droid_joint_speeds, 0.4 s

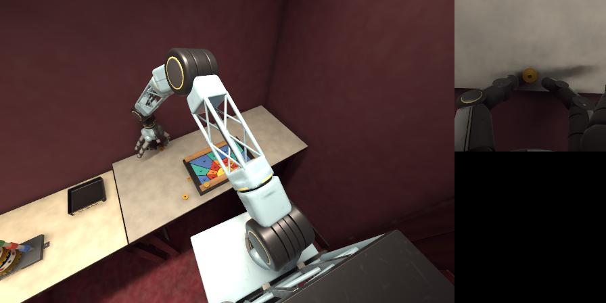R joints -8 54 20 84 -25 43 -59, 798 280 900, 6 1 -100, -12 99 0, 39, tips 0 -33 176, 30 124 157, 0 30 178, -30 125 157. Torso joints 561. Base. Head -24 52. Camera 9 173 1706, 57 -25 -79, -40 -92 0

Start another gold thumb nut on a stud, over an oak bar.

[-0.01, 0.04, -0.01, -0.03, -0.01, -0.02, 0.00, 0.74, 0.000, 0.000, 0.000, 0.000, 0.000, 0.000, 0.000, 0.000, 0.000, 0.000, 0.000, 0.000, 0.000, 0.000, 0.000, 0.000, 0.00, 0.00]
